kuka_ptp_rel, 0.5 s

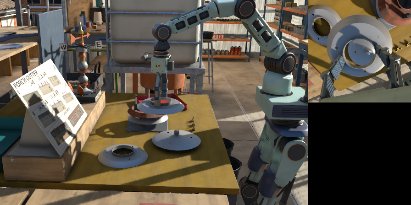R joints -31 40 -16 73 10 69 30, 577 219 1090, -1 -1 -100, -25 -97 1, 92. Torso joints 437. Base. Camera 556 1664 1548, 3 -95 -31, -100 -4 1

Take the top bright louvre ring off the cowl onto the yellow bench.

PTP_REL {A1 -8.38, A2 5.91, A3 1.81, A4 -4.07, A5 0.19, A6 -1.97, A7 0.87}
GRIP(79.2)
